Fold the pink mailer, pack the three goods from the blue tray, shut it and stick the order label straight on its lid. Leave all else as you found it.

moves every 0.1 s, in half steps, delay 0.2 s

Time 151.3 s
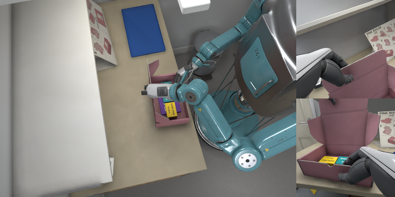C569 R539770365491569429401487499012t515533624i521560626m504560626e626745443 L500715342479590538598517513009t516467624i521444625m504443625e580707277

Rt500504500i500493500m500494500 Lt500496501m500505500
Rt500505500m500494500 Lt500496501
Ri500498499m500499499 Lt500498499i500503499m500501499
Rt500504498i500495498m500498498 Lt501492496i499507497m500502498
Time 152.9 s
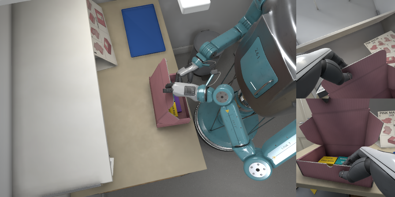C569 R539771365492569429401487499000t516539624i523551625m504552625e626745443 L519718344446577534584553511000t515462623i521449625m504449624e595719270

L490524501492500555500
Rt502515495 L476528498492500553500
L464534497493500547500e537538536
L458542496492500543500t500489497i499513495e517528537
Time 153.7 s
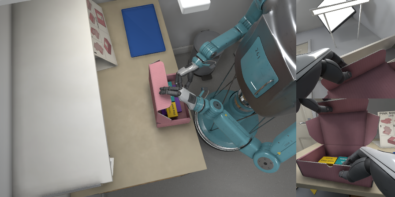C569 R539770365491569429401487500000t516539624i523551625m504552625e626745443 L510725343407523529525597504000t515459623i521447626m504446626e611735278

L458538498495502518500t500489496i498513494
L468532499496502512500
L499512504499500492500i498511495
L529490506502500474500t501491497i500508497m500506497
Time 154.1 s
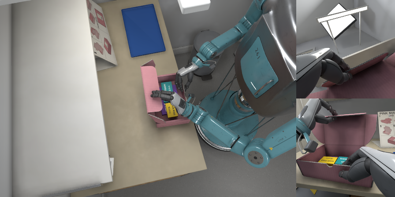C569 R539770365491569429401487499000t516539624i523551625m504552625e626745443 L503729342405509529510599502000t515462624i521449626m504446626e604733281

L537478508503500466500t501497499i500503499m500503499
Rt502512496i498492497m500496498 L525476506503500466500t501501500i501500500m500500499
Rt501504499i499497499m500499499 L518474505505502468500t500501500i500499500m500499500
Rt500499500i500501500m500501500 L518474505504502472500t500502500i500498500m500498500
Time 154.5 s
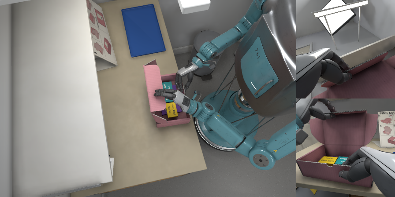C569 R539771365491569429401487499000t516539624i523551625m504552625e626745443 L508726343407523528525597503000t514463624i521448626m504446626e609735280

Rt500499500m500501500 L512482502502502484500t500502500i500498500m500497501
Rt500498500i501502500m500502500 L512492500t500502500m500497500
Rt500498500i500502500m500502500 L541484486500500498500t500508500i500486500m500491499
Rt500494500i500507500m500507500 L570470476t500513500i500482498m500487499
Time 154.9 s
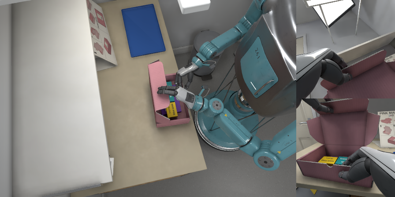C569 R539770365491569429401487499002t516537624i523553626m504554626e626745443 L511722343412537530540592505005t514465624i521445626m504444626e614737279

Rt500488500i500513500m500512500 L558474480t501517500i500482499m500487499
Rt500484500i499516500m500516500 L524490491t501519500i500483499m500485500
Rt500482500i499519500m500517500 Lt501518500i500485500m500483500
Rt499482500i499519500m500518500 Lt500512500i500489500m500486500
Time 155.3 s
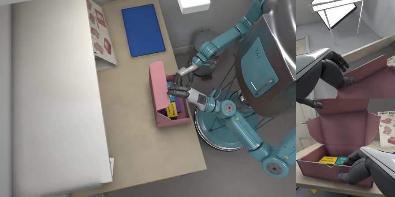C569 R539770365491569429401487499018t516529625i523562626m504562625e626745443 L522718340412537530541591505034t515478624i521428625m504431625e621736273

Rt500486500i499515500m500515500 Lt500505500
Rt500492500
hold
hold
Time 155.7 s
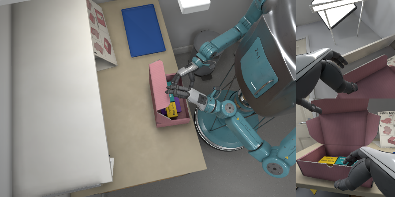C569 R539770365491569429401487499058t515510625i521583626m504583625e626745443 L522718340412537530541591505062t515492624i521415625m504415625e621736273

R503470531 L494494487490520497500t500501500i500499500m500499500
R505440561502498500500t500498500i500503500m500503500 L490486472481538493500t500506500i500493500m500493500
R496422568516486502500t500492500i500509500m500509500 L489482464477548491500t500512500i500488500m500488500
R485418560530472502500t500487500i500514500m500514500 L491484464475548488500t500514500i500487501m500484500
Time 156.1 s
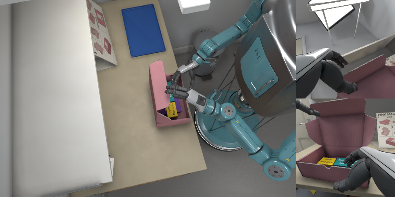C569 R540764371491570429401487499063t515507625i521585626m504586625e626743449 L521717338418541539543590494065t515493624i521413625m504413625e619730264

R475416559536464503500t500483499i500514500m500517500 L491484462476548486500t500515499i500486499m500485500
R473418559534460503500t500487498i500510499m500513500 L490484460476546486500
R475418561528456504500i500507498 L488488460476546486500i500495499
R473420559521452505500e405414571 L484492459476546484500
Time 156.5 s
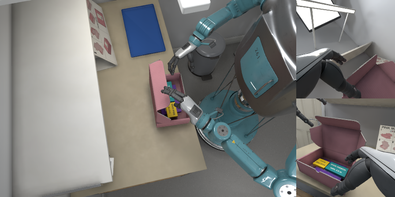C569 R537750383502583444403487477093t515493624i521600626m504601626e611737464 L520715332435554554543584467096t515509624i521398625m504397625e614714250

R464424551515450506500i500503499e418420548 L475500464476546482500t500501500e447438500
R454428540509450507500e424436523 L468510469475546480500e434456521
R440438523501450510500e426460495 L463518476475544478500
R432452508494450513500e428482469 L462524484477542478500
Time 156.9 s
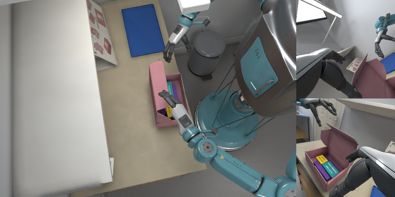C569 R531734395515590460418489444096t515488623i521606624m504606626e590720479 L516714324461570560537571440096t515512623i521394624m504394625e606696245

R430462496489450517500 L464532499481536477500
R430468492489452521500 L470536510485528478500
R435474486486454524500 L482526510490516484500
R440480479484456526500
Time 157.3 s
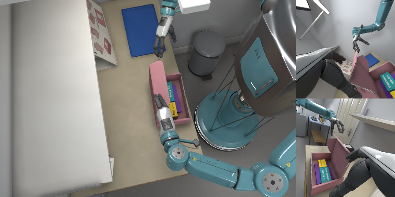C569 R517724397519591462444479420096t515488623i521606624m504606626e575715474 L510720322490582556527556422096t515512623i521394624m504394625e588691255

R453488465482458526500 L500502498
R463498450482460528500
R474512433478468527500
R483520425474478524500
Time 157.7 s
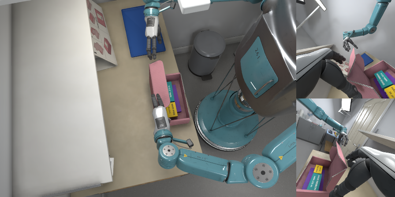C569 R505720391516589457477461411096t515488623i521606624m504606626e562713461 L509723322497584554526553419096t515512623i521394624m504394625e582690262

R494516448484490516500
hold
R500500500
hold
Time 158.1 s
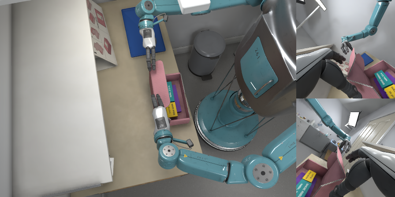C569 R502723379510584447496447415096t515488623i521606624m504606626e558716449 L509723322497584554526553419096t515512623i521394624m504394625e582690262

hold
hold
R500500500
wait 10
R500502498 L500502502
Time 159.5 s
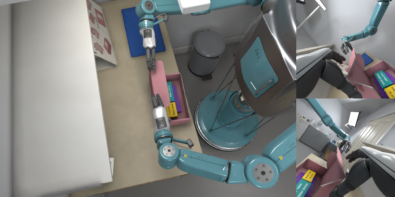C569 R502723379510584447495447415096t515488623i521606624m504606626e558716449 L509723322497584554526553419096t515512623i521394624m504394625e582690262

R503512492 L503512507
R506524487 L504524513500498500500
R506530485 L506530515500496500500
R509528483 L508530517500496500500
R522520477498506498500 L516522527502492498500
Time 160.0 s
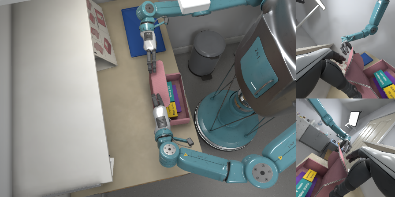C569 R503726377510584447495448415096t515488623i521606624m504606626e559717448 L509726324496584554527553419096t515512623i521394624m504394625e582691262

R537514471497512495500 L527512536505488497500
R543510472494510499500 L533508539504490501500
R542510474493502507500 L533510537503496509500
R543516482493496517500 L538516530504504517500
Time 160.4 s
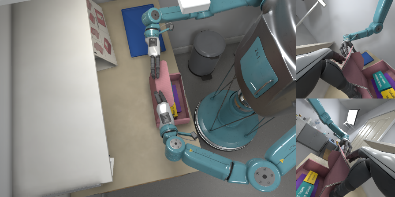C569 R509730371508583445490446417096t515487623i521606624m504606626e565724449 L514730331493583555532554422096t515513623i521394624m504394625e587694258

R548522493493492523500 L545522521502508525500
R550528501492490527500 L549526511500510528500t501498501
R550532505494490527500 L547530509498510528500
R545536507496488528500t501502501 L544536506498512528500
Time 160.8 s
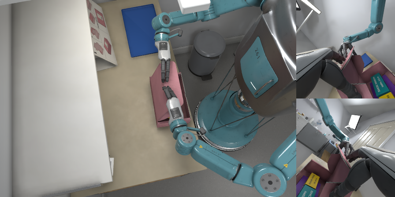C569 R517733369500581442500442419096t515487622i521606624m504606626e571728450 L521733336484581556523558422096t514514622i521394624m504394625e592698255

R541538508498488528500 L542538504496512528500t502497501
R537542510498488528500 L540542500494512527500
R533544509498488528500t501503500 L536544499494512527500t501497501
R531546511500488526500i500498500 L533546499494512525500i499501500
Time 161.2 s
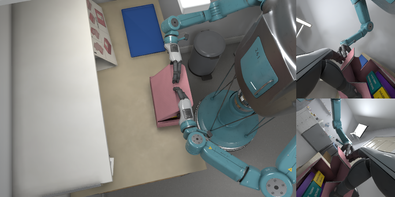C569 R526740371488578439518441421096t515487623i521607624m504606626e581733454 L530740336472578555504559419096t515513623i521394624m504394625e599704252

R527544510504488525500 L527544496491510523500
R518526513520492517500 L521528493476508513500
R514508514537498512500t500502501i500498501 L518508490462504500500m501500500
R514506516545500507500i500500501 L520506491455500493500m501501500
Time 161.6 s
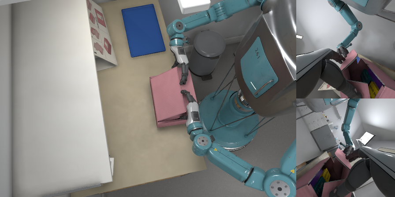C569 R532749373479576439536448423096t516488622i521605624m504607625e589736456 L536750336463576553488552416096t516512623i521394624m504393625e605709252

R520518515548500505500t499499501m501498500 L524516491453500493500t499501500
R521528511540500504500t499498500i500501500 L523528495458500494500i501500500
R517534507532500505500m501497500 L519534497468500495500m500502501
R514538504522500503500 L514538498478500497500m500503501
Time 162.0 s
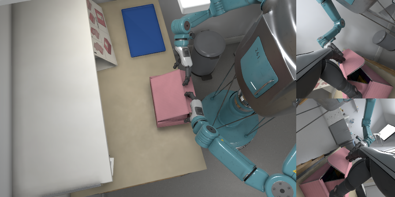C569 R535752377474590465538476411096t516489623i521605624m504608625e585732461 L541752333465590527488524404096t516511623i521394624m504392625e600696248

R508530503514500502500 L508530499486500498500
R498490500 L496490499
R484446498 L482446497t500501500
R472422496m499500500 L470422496
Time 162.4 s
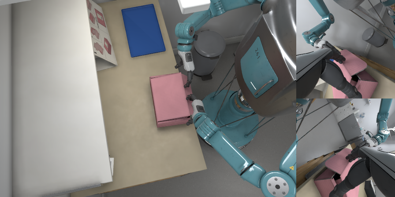C569 R537759378472594478538490408096t515488623i521606624m505606625e584731462 L544759332467594514488510401096t515512623i521394624m504393625e595692250

R462420494 L462420494
R455426493m499501500 L454426495
R454434495m500501500 L455434493
R468446509 L472446482m500499499
